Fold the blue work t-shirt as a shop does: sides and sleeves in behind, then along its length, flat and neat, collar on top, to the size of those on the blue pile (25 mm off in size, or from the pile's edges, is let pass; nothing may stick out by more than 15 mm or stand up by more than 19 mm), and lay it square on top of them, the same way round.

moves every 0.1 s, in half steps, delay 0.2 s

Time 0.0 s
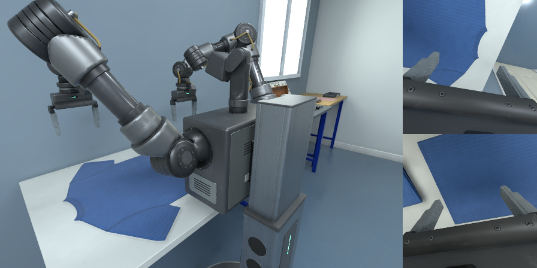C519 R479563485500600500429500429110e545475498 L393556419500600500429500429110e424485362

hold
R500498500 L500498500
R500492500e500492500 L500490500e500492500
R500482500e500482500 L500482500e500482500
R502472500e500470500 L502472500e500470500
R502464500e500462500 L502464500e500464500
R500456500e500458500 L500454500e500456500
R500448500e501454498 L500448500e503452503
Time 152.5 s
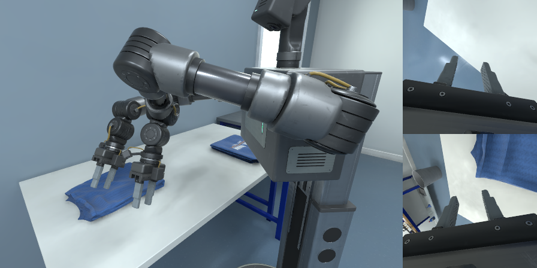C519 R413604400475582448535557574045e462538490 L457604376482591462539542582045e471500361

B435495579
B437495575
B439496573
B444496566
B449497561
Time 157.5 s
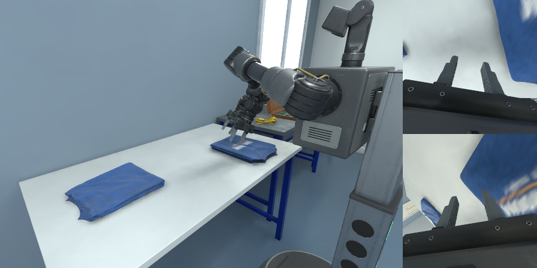C519 R538604557443582490581558514045e638538566 L544604507458591493589542515045e539500482

R494504501 B526499548
L492504502 B533500562
L493502498 B539502575
R495500495 L495500495500498500500 B544503584
B547503585
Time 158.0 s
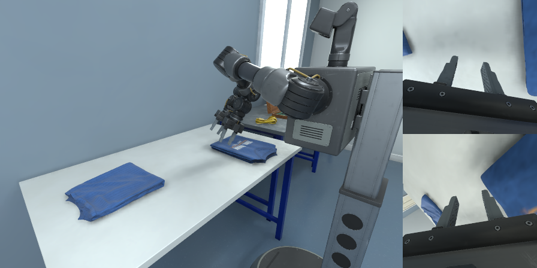C519 R510604553445582482578558525045e608538576 L523603504459591487586543528045e522500478

B549504587
B551505590
B550505588
B548505580
B544504574
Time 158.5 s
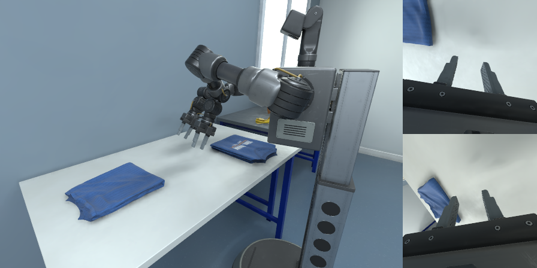C519 R460604529453582467567557546045e547538579 L486604486465590476574543552045e493500461

L504498499 B539504564
B532503553
R504496501 B525503541
L502498501 B517502528
R505498503 B509502513
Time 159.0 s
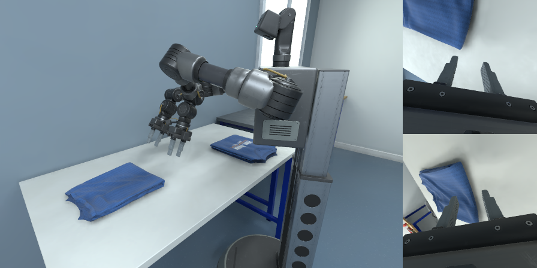C519 R430604504460582459557557559045e508538572 L465604467471591469562542566045e478500446

R505496505 L505498503500502500500
hold
hold
hold
hold
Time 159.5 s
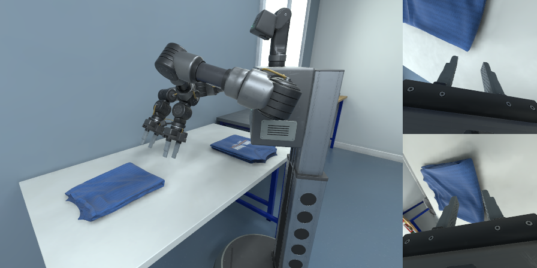C519 R426603499462582457554558561045e498538569 L462603464472591469561542567045e474500441

hold
hold
B500500500
R500506500e500506500 L500506500e500506500
R500522498e500522500 L500522498e500522500
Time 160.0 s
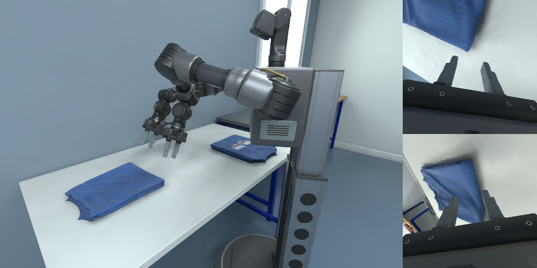C519 R426603499462582457554557561045e498538569 L462604464472591469561542567045e474500441

R500538500e500538500 L500538500e500538500
R500546500e500546500 L500546500e500546500
R500540500e500542500 L500540500e500540500
R500526500e500528500 L500526500e500528500
hold
